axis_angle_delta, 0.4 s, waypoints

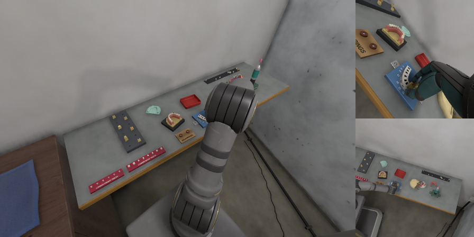R 319 -355 37, 1 0 -100, 100 6 1, 12, tips 12 22 104, 13 57 105, 5 36 62. Base. Head -39 48. Camera 1 108 608, 52 -43 -74, -63 -78 0

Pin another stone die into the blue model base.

position: 1.0 0.5 2.7; rotation: 0.01 -0.02 -1.00 2.6; gripper: 1.2; thumb: 0.0 0.0 0.0; index: 0.0 0.0 0.0; middle: 0.0 0.0 0.0
base: 0.0 0.0 0.0
